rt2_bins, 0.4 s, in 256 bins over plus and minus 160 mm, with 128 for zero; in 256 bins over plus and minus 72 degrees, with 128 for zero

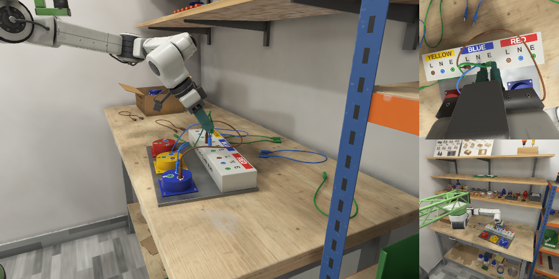R 847 -155 146, 53 0 -85, 0 -100 0, 11. Base. Camera 633 -934 387, 26 91 -33, 96 -28 -1

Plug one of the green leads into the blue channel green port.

0 129 126 105 127 128 127 255 128 128 128
